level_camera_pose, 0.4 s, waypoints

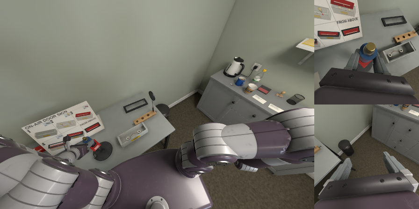R 391 614 243, 19 64 74, 98 -10 -16, 94. L -446 682 223, -6 71 70, 100 0 9, 41. Base. Camera 926, 0 79 62, 100 0 0
R598653311519564574598490484094 L388671306494571570600500509041 B500500500

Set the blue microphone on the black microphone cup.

L388675306494571570600500509031
